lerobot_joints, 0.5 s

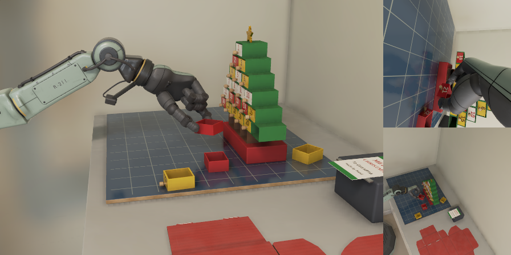R joints 4 -5 123 0 -59 -63, 600 -65 81, 50 -58 -65, 76 65 0, 22, tips 20 28 149, 20 86 150, 8 53 77, -13 50 69. Torso joints 636. Base. Camera 375 -938 363, 22 93 -31, 97 -23 -1
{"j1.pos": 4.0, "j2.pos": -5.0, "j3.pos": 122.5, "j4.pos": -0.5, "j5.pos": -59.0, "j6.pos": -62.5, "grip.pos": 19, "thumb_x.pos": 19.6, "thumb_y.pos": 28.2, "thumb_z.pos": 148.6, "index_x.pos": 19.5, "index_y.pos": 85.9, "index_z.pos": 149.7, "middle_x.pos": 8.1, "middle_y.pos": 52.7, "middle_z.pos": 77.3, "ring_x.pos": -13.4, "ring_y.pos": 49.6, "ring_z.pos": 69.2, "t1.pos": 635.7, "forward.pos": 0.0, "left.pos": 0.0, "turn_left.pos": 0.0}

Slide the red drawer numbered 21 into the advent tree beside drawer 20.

{"j1.pos": 25.4, "j2.pos": -2.8, "j3.pos": 119.3, "j4.pos": 37.2, "j5.pos": -66.7, "j6.pos": -103.9, "grip.pos": 7, "thumb_x.pos": 20.4, "thumb_y.pos": 38.4, "thumb_z.pos": 146.6, "index_x.pos": 20.8, "index_y.pos": 76.3, "index_z.pos": 148.0, "middle_x.pos": 8.1, "middle_y.pos": 54.1, "middle_z.pos": 75.9, "ring_x.pos": -13.4, "ring_y.pos": 52.2, "ring_z.pos": 67.0, "t1.pos": 635.7, "forward.pos": 0.0, "left.pos": 0.0, "turn_left.pos": 0.0}
